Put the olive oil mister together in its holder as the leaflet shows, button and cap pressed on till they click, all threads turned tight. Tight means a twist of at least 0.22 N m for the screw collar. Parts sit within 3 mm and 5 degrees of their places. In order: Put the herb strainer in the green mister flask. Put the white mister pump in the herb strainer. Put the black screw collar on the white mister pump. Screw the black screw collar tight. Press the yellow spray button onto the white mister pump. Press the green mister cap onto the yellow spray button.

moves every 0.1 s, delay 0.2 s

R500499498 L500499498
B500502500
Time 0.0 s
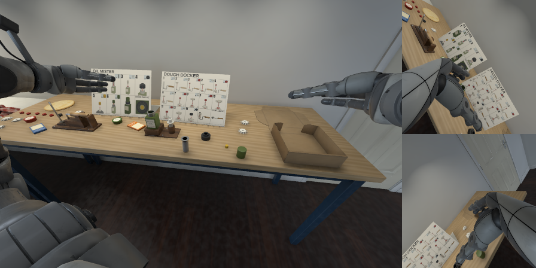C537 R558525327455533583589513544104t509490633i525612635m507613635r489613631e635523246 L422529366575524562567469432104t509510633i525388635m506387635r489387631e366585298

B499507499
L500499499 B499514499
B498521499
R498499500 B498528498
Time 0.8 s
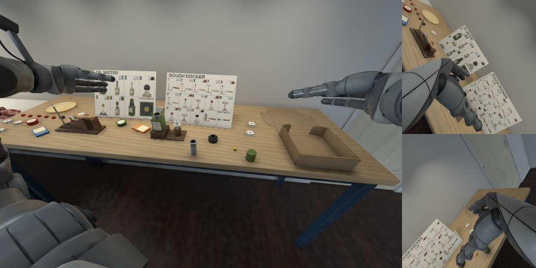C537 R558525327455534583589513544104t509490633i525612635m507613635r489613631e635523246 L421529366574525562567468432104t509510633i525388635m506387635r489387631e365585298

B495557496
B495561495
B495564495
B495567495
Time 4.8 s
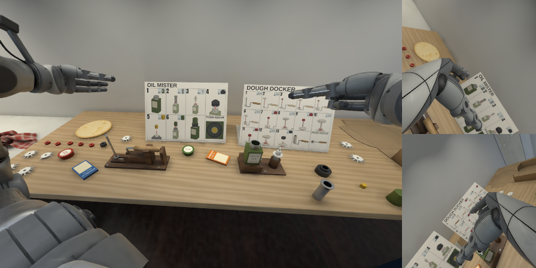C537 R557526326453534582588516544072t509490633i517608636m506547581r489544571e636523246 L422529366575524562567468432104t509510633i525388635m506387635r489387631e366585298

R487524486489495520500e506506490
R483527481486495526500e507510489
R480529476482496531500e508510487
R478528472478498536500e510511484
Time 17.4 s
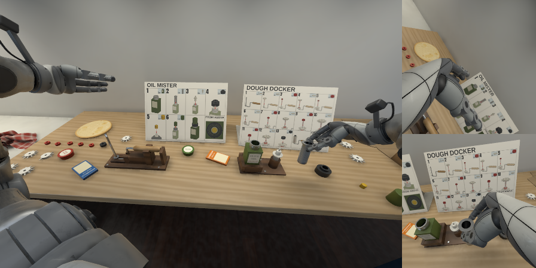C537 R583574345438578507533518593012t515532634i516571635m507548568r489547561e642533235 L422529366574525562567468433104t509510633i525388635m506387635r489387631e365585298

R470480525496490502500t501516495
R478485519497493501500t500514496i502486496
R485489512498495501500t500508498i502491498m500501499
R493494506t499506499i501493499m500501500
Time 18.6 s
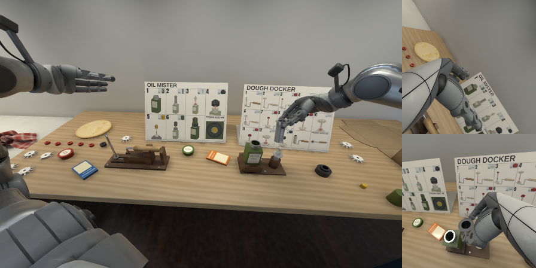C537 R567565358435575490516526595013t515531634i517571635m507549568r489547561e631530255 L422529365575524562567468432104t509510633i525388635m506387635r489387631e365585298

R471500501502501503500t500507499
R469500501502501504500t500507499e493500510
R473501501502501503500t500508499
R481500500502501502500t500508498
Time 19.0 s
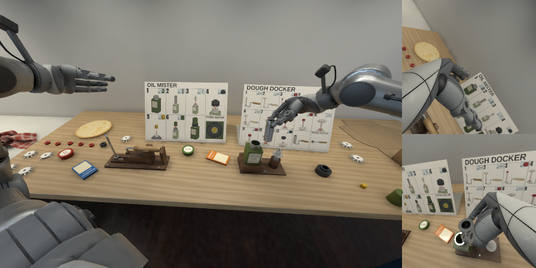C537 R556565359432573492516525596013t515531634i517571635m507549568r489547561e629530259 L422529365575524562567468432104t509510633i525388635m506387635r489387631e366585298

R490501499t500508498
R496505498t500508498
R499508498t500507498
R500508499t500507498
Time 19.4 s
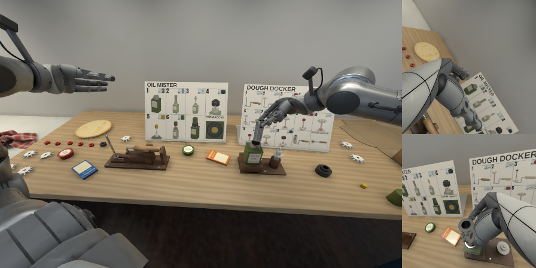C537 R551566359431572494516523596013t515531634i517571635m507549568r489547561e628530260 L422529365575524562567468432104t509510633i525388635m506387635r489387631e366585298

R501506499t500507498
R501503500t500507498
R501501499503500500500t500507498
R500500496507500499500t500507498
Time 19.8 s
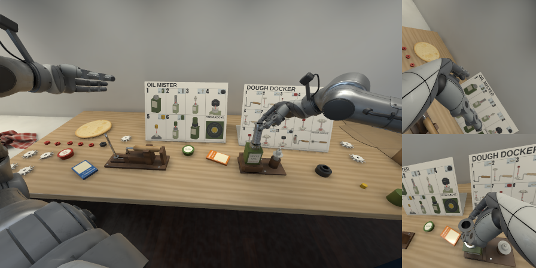C537 R550569359430572494516523596013t515531634i517571635m507549568r489547561e628531260 L422529365575524562567468432104t509510633i525388635m506387635r489387631e366585298

R500501492511500498500t500507499
R499501489514500498500t500507499
R499503489513500499500t500508498i501492498
R498503490512500499500t500510498i501490498
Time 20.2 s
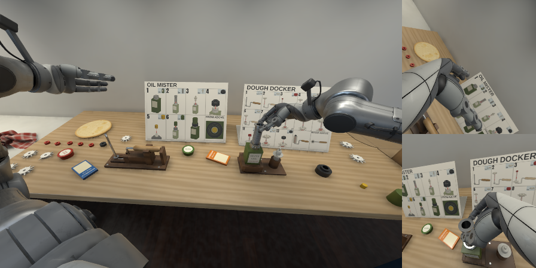C537 R550570358432573502516512598013t515531634i517571635m507549568r489547561e631533258 L422529365575524562567468432104t509510633i525388635m506387635r489387631e366585298

R499506493508500499500t500512497i501489497e507515492
R499511496504500500500t501514496i502487496m500500499e503511497
R500516498t500512497i502489497r500500499e501512500
R500519498t500507498i501494498e500518502
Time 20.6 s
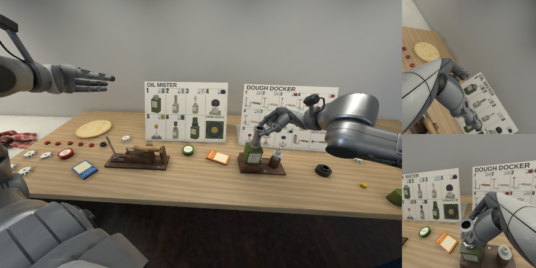C537 R550572356434574513517497599013t515531634i516571635m507549568r489547561e634539253 L422529365575524562567468432104t509510633i525388635m506387635r489387631e365585298

R501519498t500507498e501517501
R501516498t500507498m500500501r500500501
R501513499t500507499i501493499
R500508499t500507499
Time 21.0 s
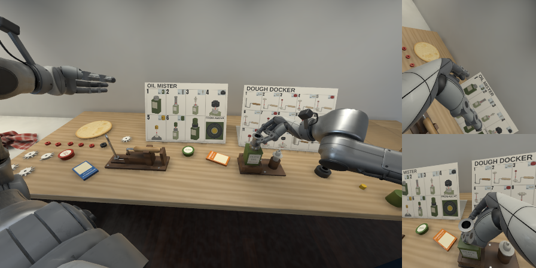C537 R550581356433573513516497599013t515531634i516571635m507549568r489547560e635547253 L422531365575525562567468432104t509510633i525388635m506387635r489387631e366586297

R500504499t500507499
Rt500507498
Rt500508498i501492498
Rt500507498
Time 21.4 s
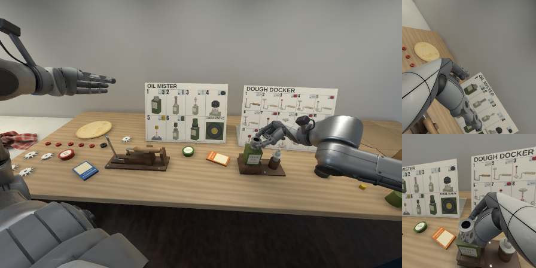C537 R550584356433573513516497599013t515531634i516571635m507549568r489547561e635550253 L422531365575524562567468432104t509510633i525388635m506387635r489387631e366586297

Rt500507498
R500500499t500504499i501496499
R500501499t500501500i500501500
R500502499t500499500
Ri500501500
R501503499t500498500
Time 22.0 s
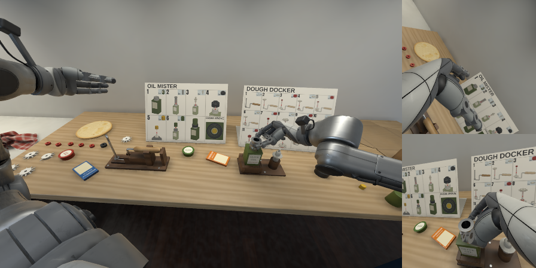C537 R550585356433573513516497599014t515531634i517572635m507549568r489547561e635550253 L422531365575524562567468432104t509510633i525388635m506387635r489387631e366586297

Ri500501500
Rt499493501i500505500
Rt498487501i500509500m500499505r500498505
Rt498485501i500507500m500498508r500497507
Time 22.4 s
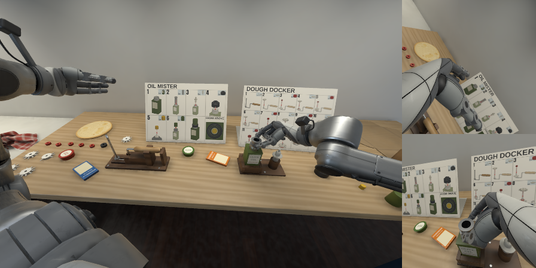C537 R550585356433573513516497599015t515531633i516574635m507549568r489547561e635551254 L422531366575524562567468432104t509510633i525388635m506387635r489387631e366586297

R500502498t498485500i500503500m499498508r500497507
R500500498500500500500t499493500m499500506r500499505
Rt501502500r500500503
Rt501505500m500500502r500500502
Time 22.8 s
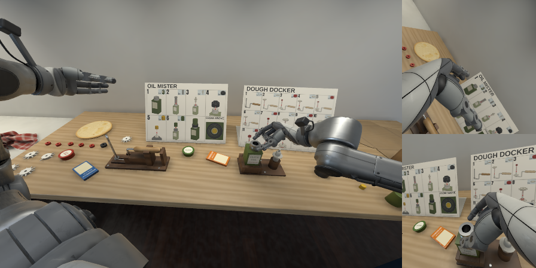C537 R550586356433573513517498599031t513517634i516582635m507547576r489544568e635551253 L422531365575525562567468432104t509510633i525388635m506387635r489387631e366586297

R500497498
R501493499m500500501
R505487498500502500500
R512479496500504500500
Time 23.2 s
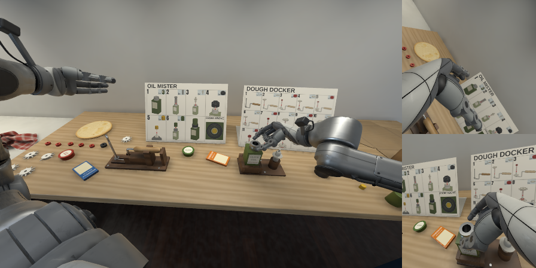C537 R550585356433573513517498599029t514520634i517582635m507547580r489543571e635550253 L422531365575524562567468432104t509510633i525388635m506387635r489387631e366586297

R520473494500505500500t501502500i500496500
R529470492500507500500t501504500i500495500
R537476490499509499500
R542487489499510499500t500502500e510486475
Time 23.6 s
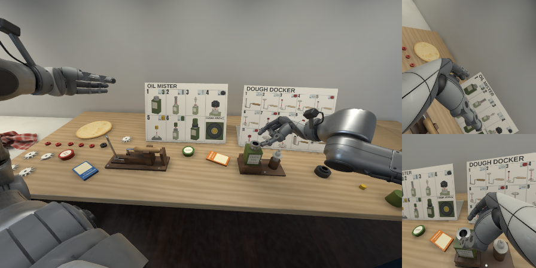C537 R556576355434573517522498597026t514521634i517580636m506547580r489543571e638544248 L422531365575524562567468432104t509510633i525388635m506387635r489387631e366586297

R542501489499510500500t500507499i500492499m500500498r500500499e510497475
R540516490499510500500t500501500i499499500m500500501r500500501e510508476
R535526492499510500500t500503499i500496499m500500501r500501500
R528530493499508500500t500498500i500503500r500500501
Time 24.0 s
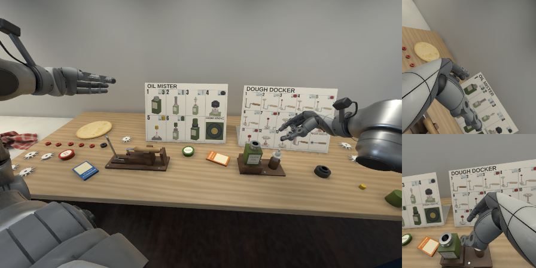C537 R573573351437574525536499593018t515527634i517574635m507547579r489543571e643542237 L422531365575524562566468432104t509510633i525388635m506387635r489387631e366587297

R519526494499506500500
R512519496500505499500t500498501
R506510497
R502504498500501500500
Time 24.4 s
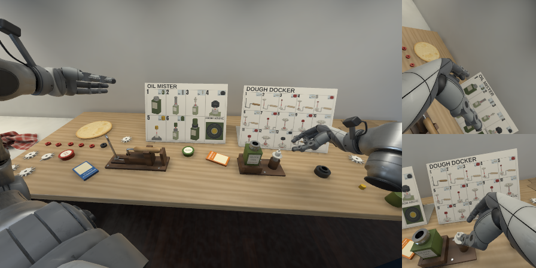C537 R583584349440574530545501589019t515526633i517575635m507547580r489543572e644548232 L422531366575524562567468432104t509510633i525388635m506387635r489387631e366586297

hold
hold
hold
R499501500t501504500i500498500
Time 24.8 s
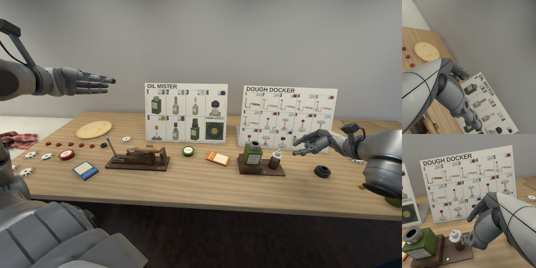C537 R585586349441575532548500588021t514525634i517576635m507547580r489543572e645551231 L422531366575524562567468432104t509510633i525388635m506387635r489387631e366587297

R496504501t501505500i500496500
R492508503
R488511505i500499500
R486514507t500507499i500494499m500500498r500500498
R484515507t500500501i499499500m501500500r500500499
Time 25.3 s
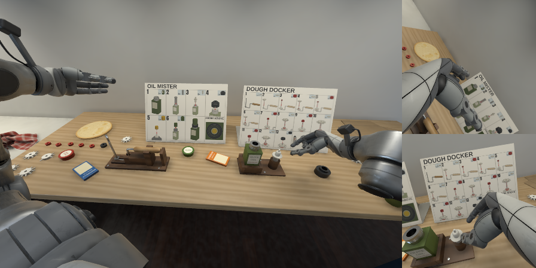C537 R582589350441575531547500588014t515529634i517573635m507547580r489543572e643554234 L422531366575524562567468432104t509510633i525388635m506387635r489387631e366586297

R486514506t500504499i500496499m500500499
R489510504t500499500i500501500m500500501r500500501
R494506502t501503500i500498501
R497504500t500502501i500495501
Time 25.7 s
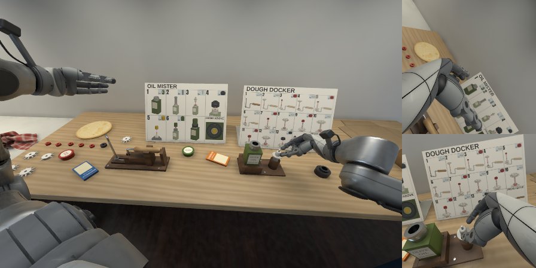C537 R576595354441575531547500588009t516533634i517570635m507547579r489543571e641561240 L422531365575525562567468432104t509510633i525388635m506387635r489387631e366586297

Rt500503500i500491500
Rt501504500i500495500e500498501
R500499499t500505499i500497499
Rt501512497i501491497m500500498r500500498
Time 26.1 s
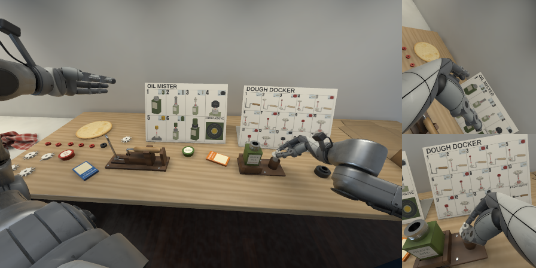C537 R575597354441575531548500588006t516534635i517566636m507547580r489543571e641562240 L422531365575524562567468432104t509510633i525388635m506387635r489387631e366586297

Rt502517494i503484494m500500496r500500497
Rt502518494i503483494r500500497
Rt502518494i503482494m500500497r500500497
Rt502518494m500500497r500500497
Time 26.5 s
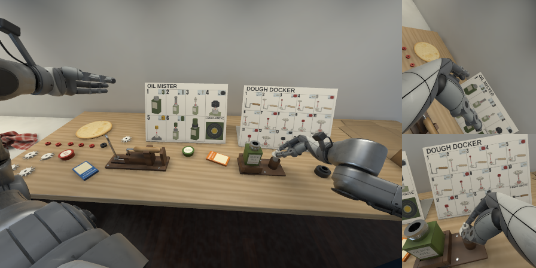C537 R575597354441575531548500588004t516536634i517565636m507547578r489543570e641561240 L422531365575524562567468432104t509510633i525388635m506387635r489387631e366586297

Rt502518494m500500497r500500497
Rt502518494m500500497r500501497
R500497499t501518494m500500497r500501497
R500494499t501518494m500500497r500501497
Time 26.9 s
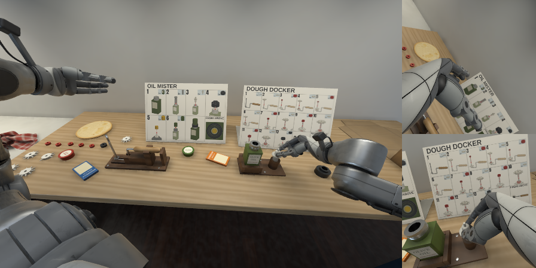C537 R575597354441575531548500588004t516536634i517565636m507547574r489543565e641561240 L422531365575524562567468432104t509510633i525388635m506387635r489387631e366586297

R500489499t501518494m500500497r500501497
R500483498t501518494m500500497
R500477498t501518494m500501498r500501499
R500472499t501518494m500501498r500502499
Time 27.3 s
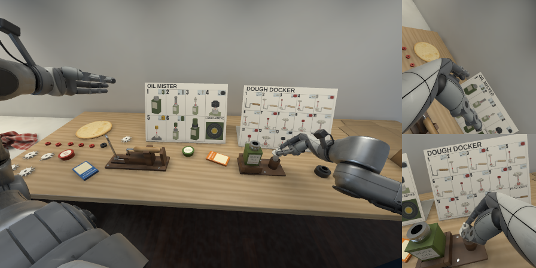C537 R575594354441575531548500588004t516536634i517565636m507547570r489545561e641560241 L422531365575524562567468432104t509510633i525388635m506387635r489387631e366586297

R498469499500497500500t501518494e501473503
R494467499500494500500t501518494e499469503 Le500500500
R489465499500490500500t501518494
R485463499500486500500t501518494
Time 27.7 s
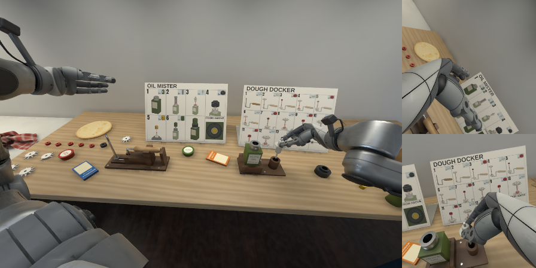C537 R573581354440575529544500590005t516536634i517565636m507548568r489547560e641548241 L422530365575524562567468432104t509510633i525388635m506387635r489387631e366586297

R483466499500484500500t501518494
R483468499500485500500t501518494
R486475499500488499500t501518494
R491482499500491499500t501518494
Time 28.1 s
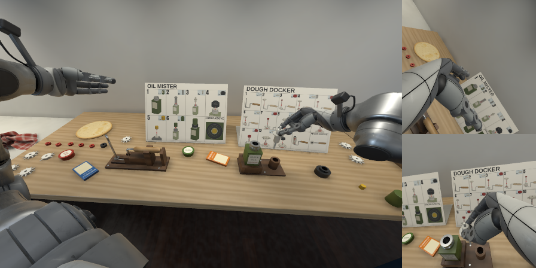C537 R567569354436575518527500596005t516536634i517565636m507548568r489547560e640538243 L422531365575524562567468432104t509510633i525388635m506387635r489387631e366586297

R495490498500495500500t501518494
R499495498t501518494
Rt501518494
Rt501518494
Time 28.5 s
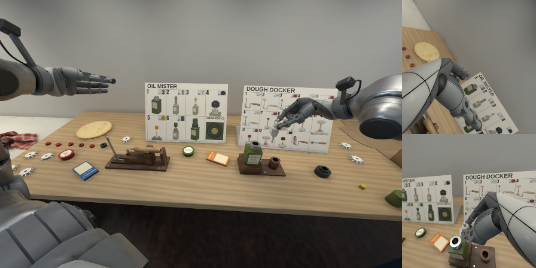C537 R563562354435575511516500599005t516536634i517565636m507548568r489547560e638531245 L422531365575524562567468432104t509510633i525388635m506387635r489387631e366586297

Rt501518494
R497500499t501518494
R492500500501500501500t501518494
R483501501501500502500t501518494e496502509
R475501502502500502500t501518494
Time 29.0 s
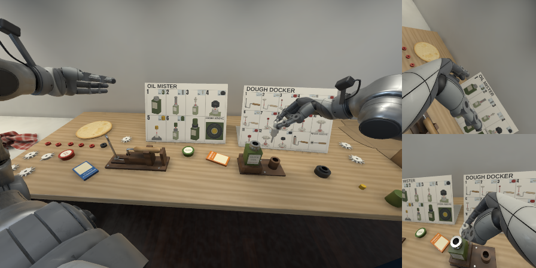C537 R563562354435575511516500599005t516536634i517565636m507548568r489547560e637531246 L422531365575524562567468432104t509510633i525388635m506387635r489387631e366586297

R473501502503500502500t501518494
R479501501502500502500t501518494
R487505500501500502500t501518494
R495511499t501518494
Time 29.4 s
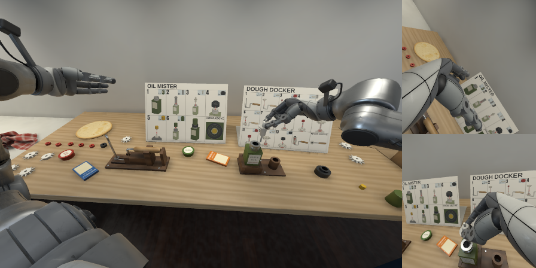C537 R553563355433573513516498599005t516536634i517565636m507548568r489547560e636533250 L422531365575524562567468432104t509510633i525388635m506387635r489387631e366586297

R499517498t501518494
R501519498t501518494
R501517498t501518494
R501512499t501518494
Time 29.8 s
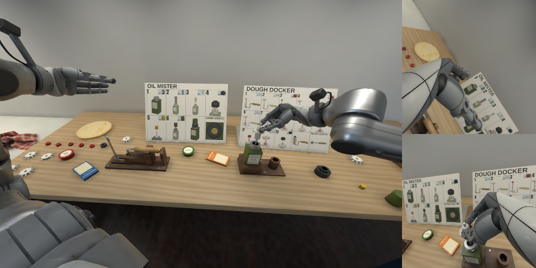C537 R550570356432572513516498599005t516536634i517565636m507548568r489547560e635540252 L422531365575525562567468432104t509510633i525388635m506387635r489387631e366586297

R500508499t501518494
R500507498t501518494
R500510498t501518494
R501513498t501518494
